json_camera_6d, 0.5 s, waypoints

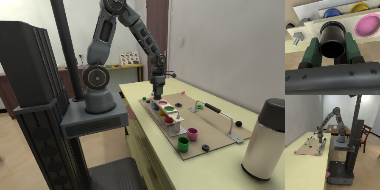R 94 -23 792, 4 93 37, 31 34 -89, 45. Base. Camera 1181, -4 -93 -37
{"arm": {"position": [0.094, -0.023, 0.792], "rotation": [0.950, -0.147, 0.277, 0.312, 0.342, -0.887], "gripper": 0.045}, "base": [0.000, 0.000, 0.000]}

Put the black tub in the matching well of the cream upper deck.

{"arm": {"position": [0.094, -0.018, 0.792], "rotation": [0.950, -0.147, 0.277, 0.312, 0.342, -0.886], "gripper": 0.043}, "base": [0.000, 0.000, 0.000]}
